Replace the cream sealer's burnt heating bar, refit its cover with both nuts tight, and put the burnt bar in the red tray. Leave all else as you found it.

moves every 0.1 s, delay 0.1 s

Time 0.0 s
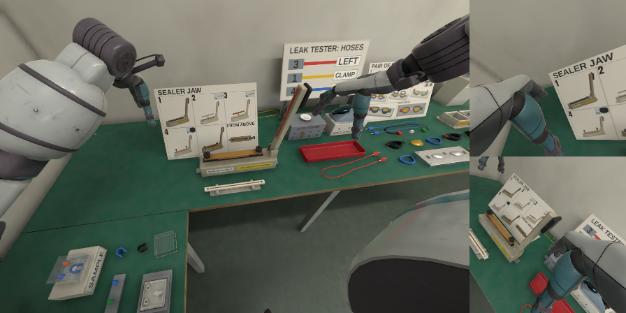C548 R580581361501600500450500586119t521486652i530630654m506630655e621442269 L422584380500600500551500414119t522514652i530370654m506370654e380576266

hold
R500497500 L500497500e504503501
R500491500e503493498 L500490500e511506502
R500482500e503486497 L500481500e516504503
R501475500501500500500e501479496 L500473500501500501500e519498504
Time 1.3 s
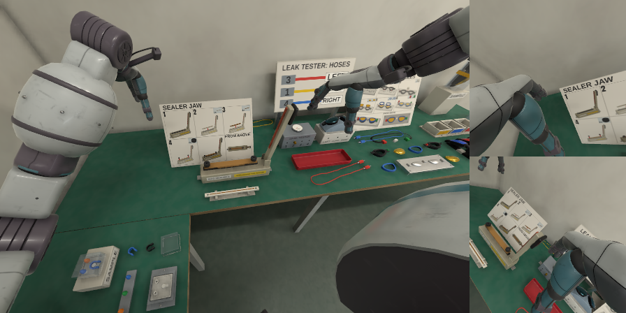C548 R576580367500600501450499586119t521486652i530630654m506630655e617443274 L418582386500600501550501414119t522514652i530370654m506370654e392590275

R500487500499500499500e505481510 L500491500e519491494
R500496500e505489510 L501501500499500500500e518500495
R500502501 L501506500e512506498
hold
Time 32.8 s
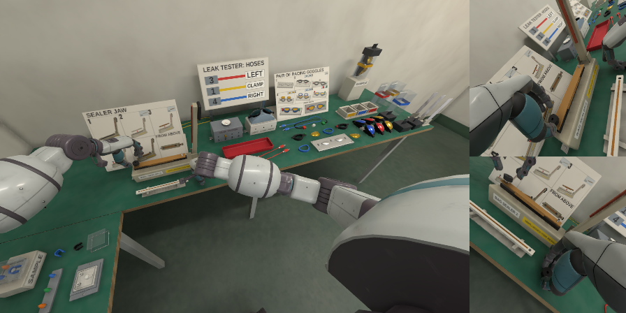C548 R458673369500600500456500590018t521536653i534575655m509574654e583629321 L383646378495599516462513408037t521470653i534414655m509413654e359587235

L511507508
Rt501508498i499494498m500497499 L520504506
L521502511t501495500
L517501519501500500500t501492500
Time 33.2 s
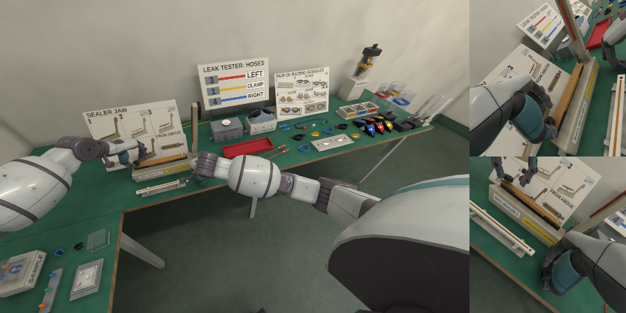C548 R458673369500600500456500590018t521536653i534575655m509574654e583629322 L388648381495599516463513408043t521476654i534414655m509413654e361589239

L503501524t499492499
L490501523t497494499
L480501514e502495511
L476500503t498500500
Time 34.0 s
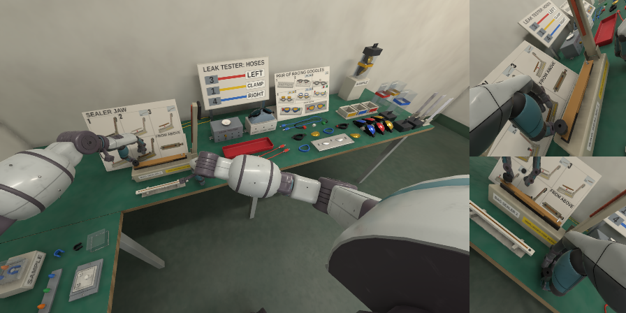C548 R458673369500600500456500590018t521536653i534574654m509574654e583629321 L382648386495598517463513408033t520467653i534414655m509413654e363588242

L509500483492500498500t502502500
L502502488484500495500t505501500
L498501495485500495500t503500500
L498500499t501500500
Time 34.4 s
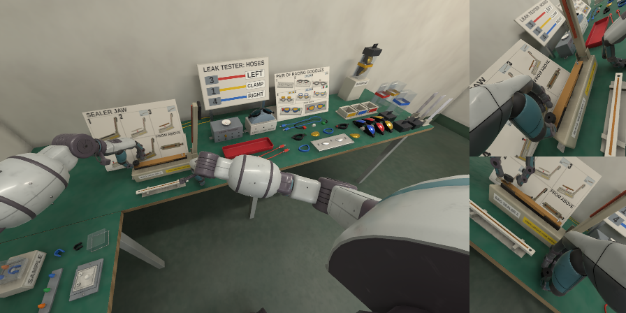C548 R458673369500600500456500590018t521536653i534574654m509574654e583629322 L383649378497600507463505407037t521471653i534414655m509413654e361587240

hold
Lt499499500
hold
Lt499497500i500503500m500502501
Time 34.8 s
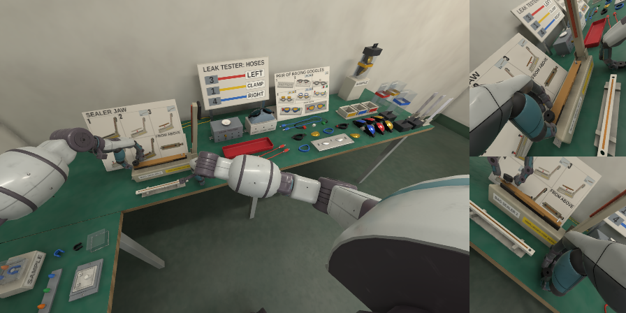C548 R458673369500600500456500590018t521536653i534574654m509574654e583629321 L383649377500600500463500407037t522471653i534414655m509413654e361585242

L500501501t500494500i500505500m500504501
L500501500i500505500m500505500
L500501500t500495500i500505500m500506500
Lt500495500i500505500m500506500
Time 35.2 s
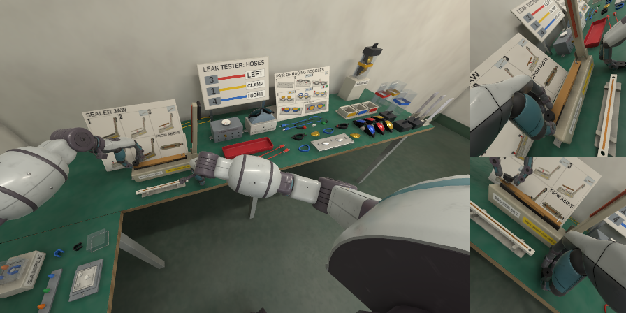C548 R458673369500600500456500590018t521536653i534574654m509574654e583629321 L383649377500600500463500407027t522465653i534419655m509418655e361585242

Lt500495500i500506500m500505500
Lt500500499i500506500m500506500
Lt500501500i499500500m500506500
Lt500496499i499502499m500501499
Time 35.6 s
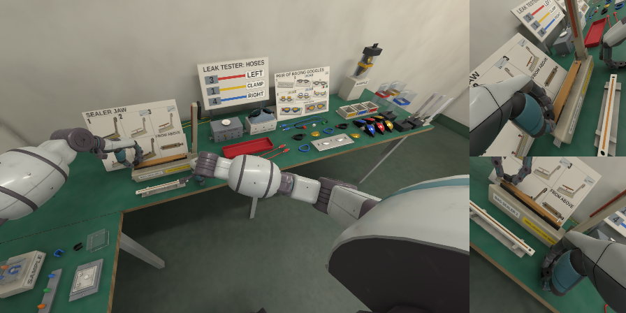C548 R458673369500600500456500590018t521536653i534574654m509574654e583629321 L383649377500600500463500407021t521464654i534423655m509424655e361585242

Lt501490498i499503498m499501498
Lt501489498i500505499
Lm500502499
L500498500t500492498m500503499
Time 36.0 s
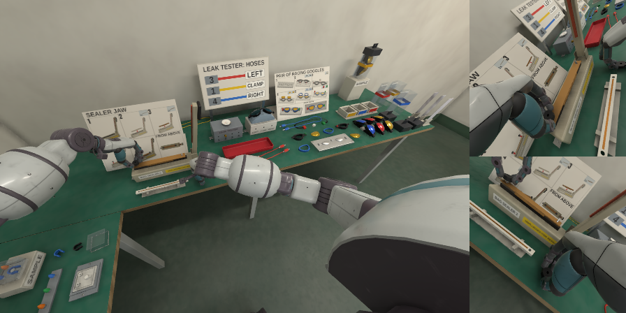C548 R458673369500600500456500590018t521536653i534574654m509574654e583629321 L383649377500600500463500407019t521462653i534422655m509423654e362585242

L500493500
L500488500e497491500
L500484500
L500485500
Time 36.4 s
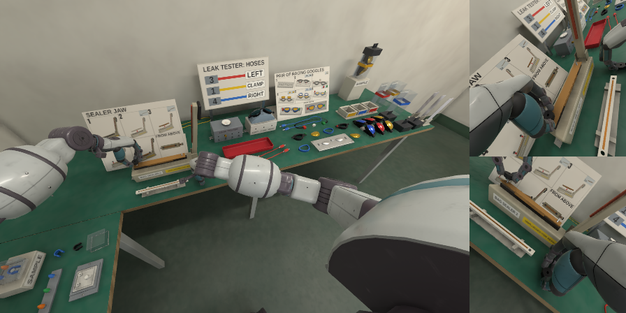C548 R458673369500600500456500590018t521536653i534574654m509574654e583629321 L383647377500600500463500407019t521462653i534423655m509423654e361584242

L500493500
hold
hold
hold
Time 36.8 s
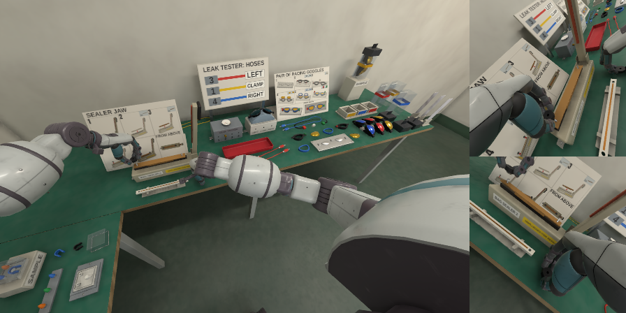C548 R458673369500600500456500590018t521536653i534574654m509574654e583629321 L383643378500600500463500407019t521462653i534423655m509423654e360582242

L493500481
L486501462
L480502449t502492498i499506498
L482503449500500499500t502491498m500504499
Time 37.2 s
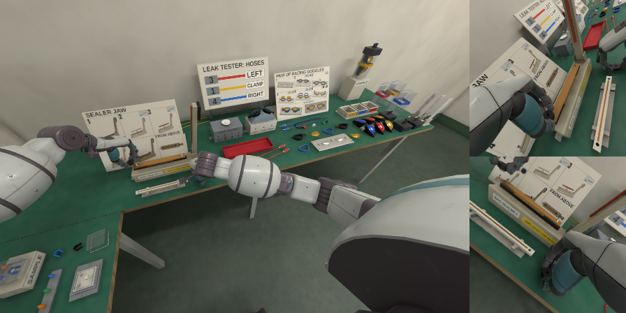C548 R458673369500600500456500590018t521536653i534574654m509574654e582629321 L380643370499600500463500407019t521462653i534423655m509423654e357582235

L482507451t502490498e484495452
L484513454i498506498
L486525461
L490537470
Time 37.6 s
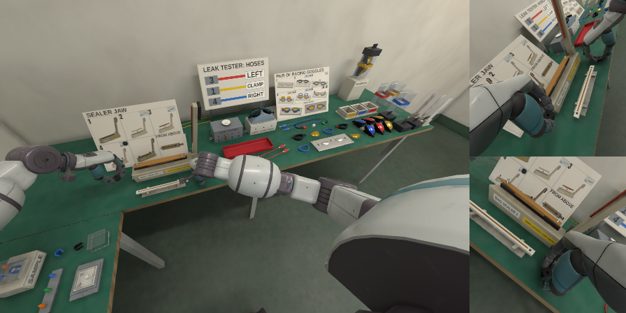C548 R458673369500600500456500590018t521536653i534574654m509574654e583629321 L373646351499600501463501407018t521462653i534423655m509424655e351581216

L494544484
L497544495
L501538500e506513505
L501529500
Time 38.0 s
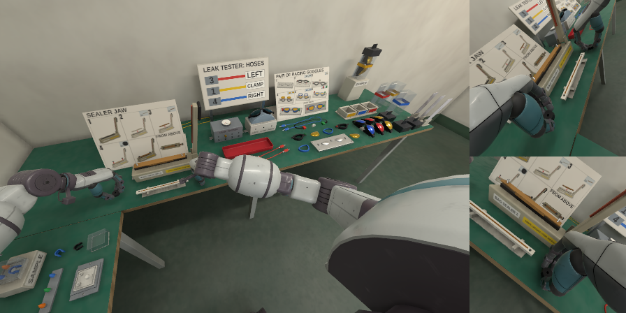C548 R458673369500600500456500590018t521536653i534574654m509574654e583629322 L370662343500600500463500407019t521462653i534423655m509424655e352587209

L500518500
L500512499
L500506500
hold
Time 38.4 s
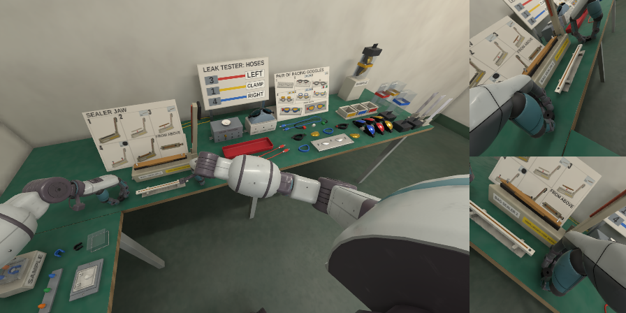C548 R458673369500600500456500590018t521536653i534574654m509574654e583629321 L371671343500600500463500407019t521462653i534423655m509424655e353590210

hold
hold
R500501500t501505499i499498499m500499499 Lt500495499i500503499m500502499
Rt500499500i500499500m500499500 L499501500t500501500i500501500m500501500
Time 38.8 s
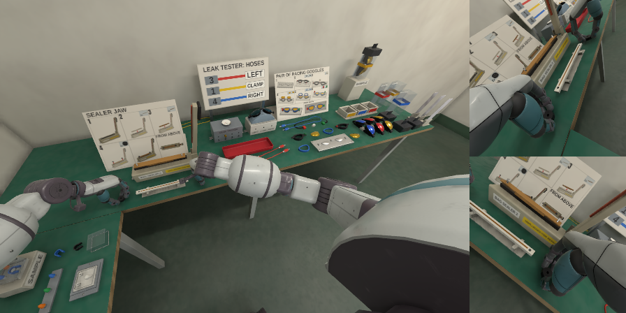C548 R458673369500600500456500590018t521536653i534574654m509574654e583629321 L371671343500600500463500407019t521462653i534423655m509424655e353590210

Ri500501500m500501500 Li500499500m500499500
Rt500499500
R500502500t500499500i500501500m500502500 Lt500501500i500499500m500498500
R500501500t500499500i500501500 L500500500i500499500m500498500
R500499500t500495500i500506500m500506500 L500498500t500505500i500495500m500494500
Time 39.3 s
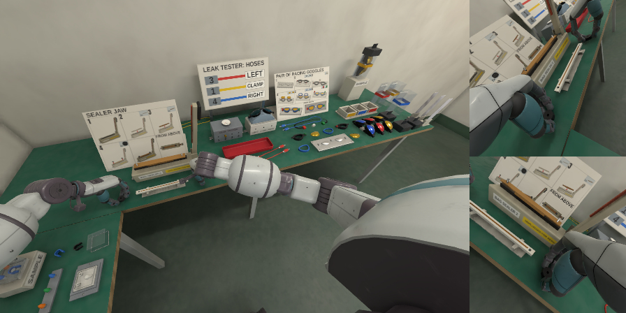C548 R458673369500600500456500590022t521534653i534576655m509576654e583629321 L370671343500600500463500407022t521464654i534421655m509422655e353590211

R500495500t500490500i500513500m500511500 L500494500t500507500i499491500m500492500
R500487500t501489500i500513500m500512500 L500487500t500509500i500490500m500490500
R500481500t501495500i500508500 L500479500500499500500t500510500i500490500m500489500
R500478500500502500500t501500500 L501465501500494500500t500508500i500492500m500491500
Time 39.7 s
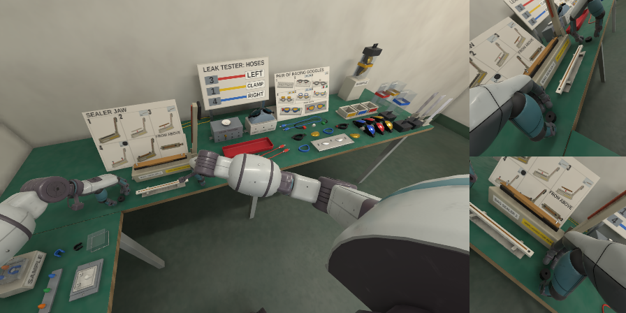C548 R458670369500600500456500590043t521524653i534589655m509587654e583628322 L370668343500600500463500407039t521472654i534412655m509413655e353589210

R500479500500505500500t500503500 L503452503500488500500
R500478500500507500500e492498506 L509447511500484500500e492480502
R500480500500507499500 L518453520499484500500e496485514
R500480501500507499500 L527468531499484500500e503496529
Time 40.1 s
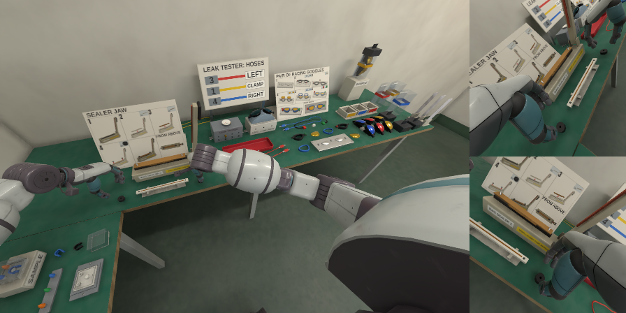C548 R458660369500600500463500593042t522527653i534590655m509589654e580627325 L374647347500600500482500402053t521478654i533405655m509405655e350582211

R500482501500506500500 L534482539500484500500e510506538
R500488501500504500500 L538494542500484500500e516512544
R500495500 L539497544500484500500e520514548
L539500543500484501500e524515550
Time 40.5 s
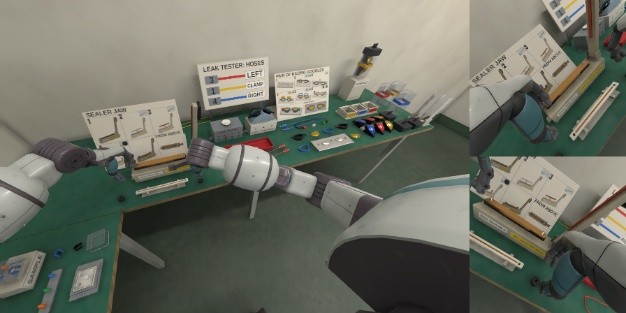C548 R458655369500600500469500595042t522527653i534590655m509589654e578627325 L386642361501600499502499400053t521478654i533405655m509405655e353584222

L539502543501484501500e527515550
L538502542501484501500e529513549
L536503539500486501500e530511547
R500500500 L529507531500490501500e526510537
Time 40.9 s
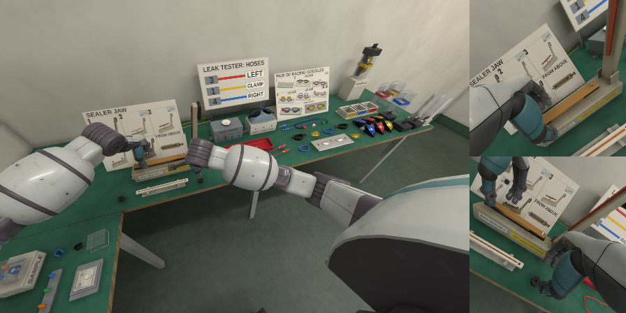C548 R458655369500600500469500595042t522527653i534590655m509589654e578627325 L403643380501600500526499403053t521478654i533405655m509405655e366590247

L520509522501494501500
L510509511
hold
hold
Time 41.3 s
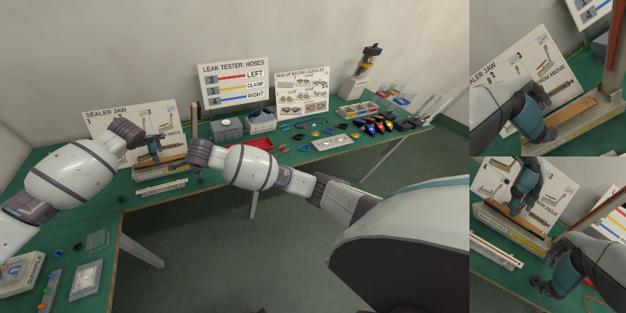C548 R458655369500600500469500595042t522527653i534590655m509589654e577627325 L408645386500600500531500405053t521478654i533405655m509405655e371592253

hold
hold
hold
L501510500t500495500i500503500m500502500
L501519500499501500500t500492500i500506500m500505500
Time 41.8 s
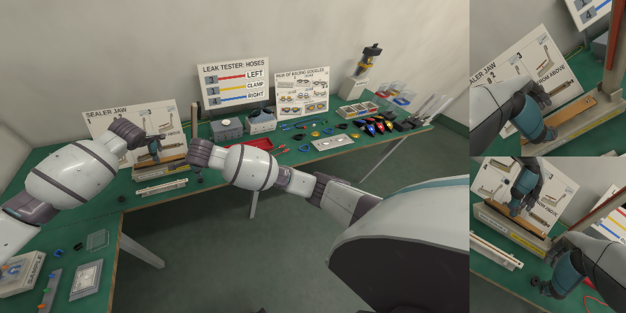C548 R458655369500600500469500595042t522527653i534590655m509589654e578627325 L408645386500600500531500405053t521478654i533405655m509405655e372593253

L501523500i500506500m500505500
L500517500t500494500i500506500m500505500
L500511500t500495500i500507500m500505500
L500508500t500495500i500507500m500505500
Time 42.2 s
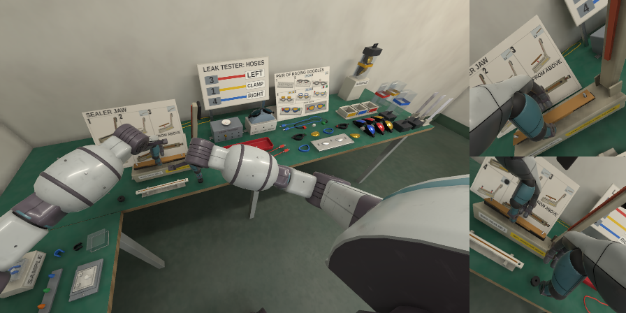C548 R458655369500600500469500595042t522527653i534590655m509589654e578627325 L408652386500600499530499405039t521470654i533412655m509411655e373596253

Lt500495500i500507500m500505500
Lt500495500i500507500m500506500
Lt500494500i500507500m500506500
Lt500500499i500502499m500506500
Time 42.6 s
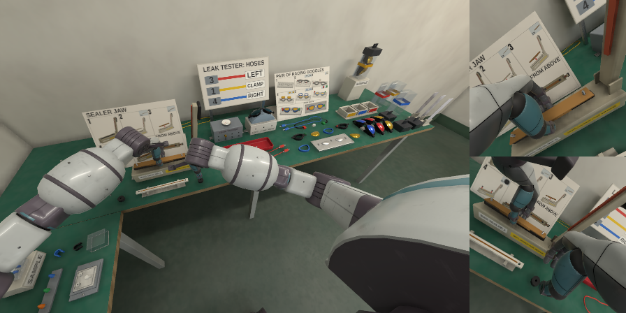C548 R458655369500600500469500595042t522527653i534590655m509589654e578627325 L408654386500600499530499405027t521465654i534419655m509417655e374597253

Lm500502500
Lt501488497i499508498m500504498
Lt502478494i499512497m499507496
Lt503472492i498515496m499510496
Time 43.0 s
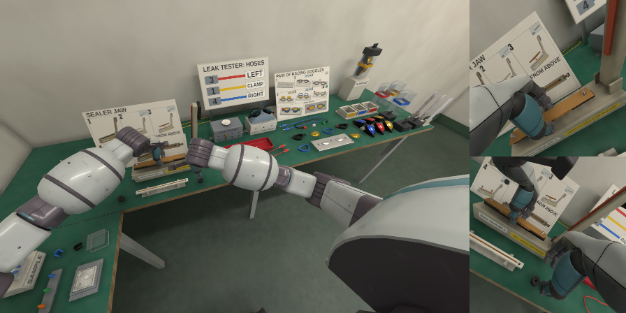C548 R458655369500600500469500595042t522527653i534590655m509589654e578627325 L408655386500600500530499405025t521466653i534421655m509421655e374597253

L500496500m499510496
L500491500
L499484500t502475492i498515495e495491501
R498497501 L498479499500501500500e492488499
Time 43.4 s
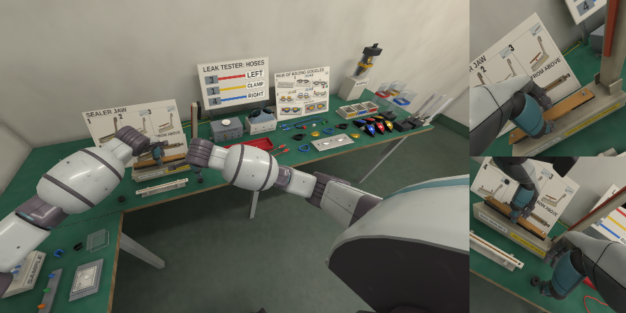C548 R458655369500600500469500595042t522527653i534590655m509589654e578627325 L408653386500600500530499405022t521463653i534421655m509421654e374596253

R490484503 L490472493500509500500e484482491
R479472507 L481471486500519500500e476479480
R465474512 L467479478500524499500e471479469
R455488515 L459492472500525499500e472483464
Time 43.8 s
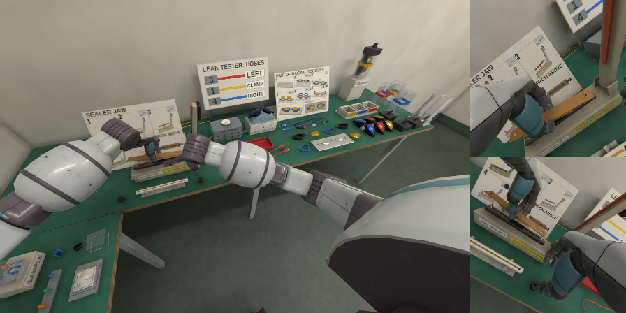C548 R452648371499600500469500595042t522527653i534590655m509589654e568625329 L403642382499600500514500401022t520464653i534422655m509420654e364588246

R450497516 L455500470499525499500
R449499517500500500500 L455500470499525499500
R450500517 L456499470500525498500
R451500518 L456499469500525499500
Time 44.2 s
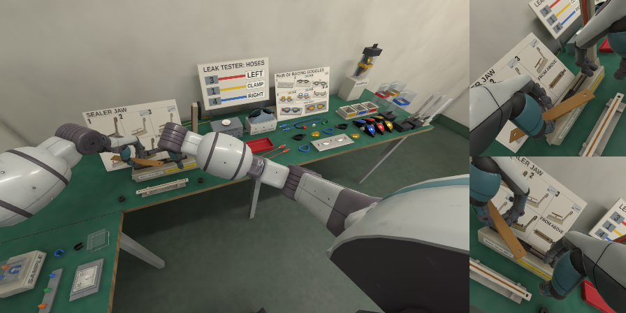C548 R435646377500600499469501595042t522527653i534590655m509589654e553624332 L389641372499600499484499401022t520464653i534422655m509420654e358584236

R452500517e455489506 L456500469500525499500
R454501515 L455501469499525499500
R463504513 L456501470499525499500
R474507509 L459500472499523499500t504475492e497495494
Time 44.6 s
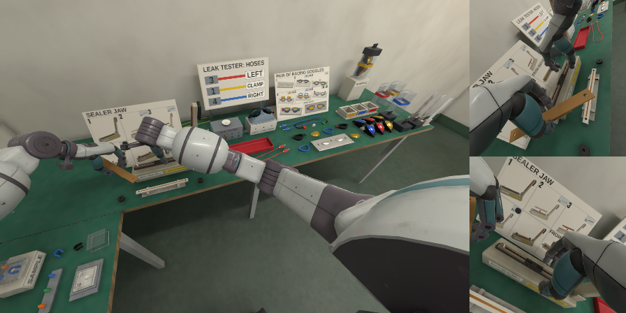C548 R416646383501600499469501595042t522527653i534590655m509589654e533620334 L371641359499600500451500413022t520464653i534422655m509420654e353581226

R488506505 L474500481499515499500
L489499492499507500500
R501501500 L500500499499502500500
hold
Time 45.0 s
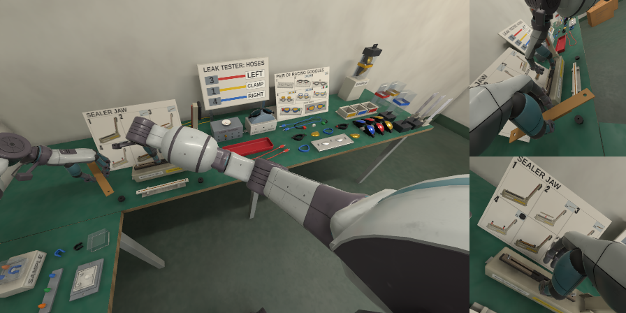C548 R409648386500600500469500595042t522527653i534590655m509589654e527619333 L360641352500600500433500426022t521464653i534422655m509421654e353581224

hold
hold
hold
L499501499
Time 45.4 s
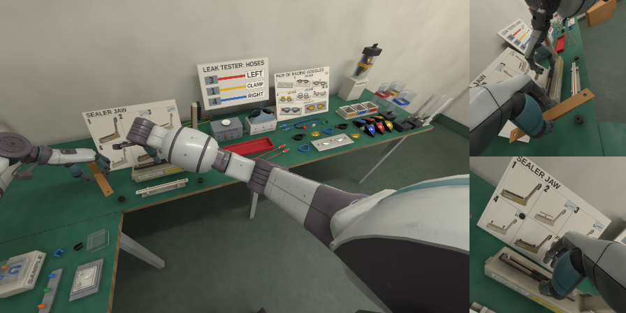C548 R409649386500600500469500595042t522527653i534590655m509589654e527619333 L360641352500600500433500426022t521464653i534422655m509421654e353581224

R500500500
hold
hold
R499510499t500501500i500498500m500499500
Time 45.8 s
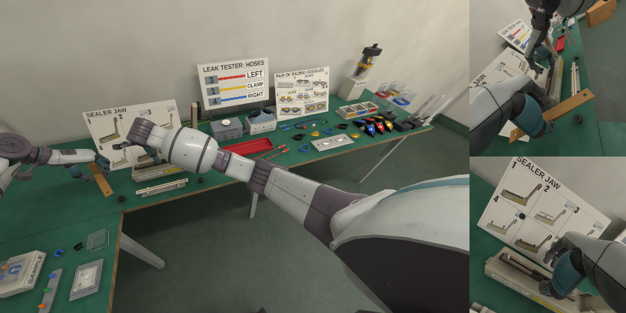C548 R409649386500600500469500595042t522527653i534590655m509589654e527619333 L360641351500600500433500426022t521464653i534422655m509421654e352581224

R500519498t500504500i500495500m500496500
R500522498
R500516500t500504500i500495500m500496500
R500511501t500504500i500495500m500496500
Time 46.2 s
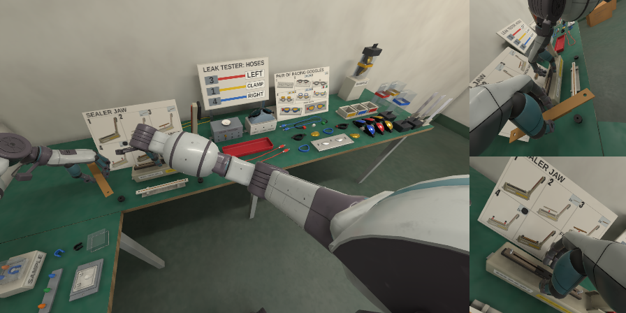C548 R409655385500600500469500595035t522530653i534585655m509586654e527621331 L360641351500600500433500426022t521464653i534422655m509421654e352581224

R501508500i500495500m500496500
R501504500t500503500i500495500m500496500
Rt500504500i500495500m500496500 Lt505475492m500511495
Ri500495500m500496500
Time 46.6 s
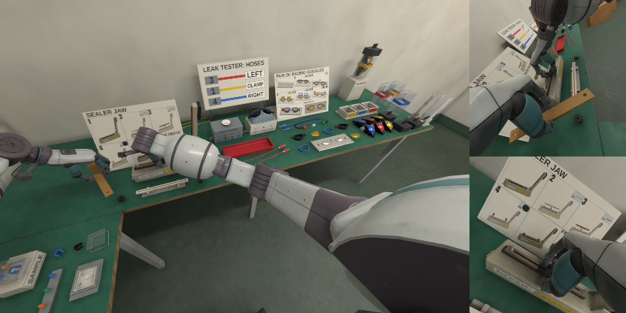C548 R409658385500600500469500595025t522534653i534578655m509581654e528622330 L360641351500600500433500426022t521464653i534422655m509421654e352581224

Rt499504500i500495500m500496500
Rt499504500i500499500m500496500
Rt500504500m500496500
Rt500504500m500496500
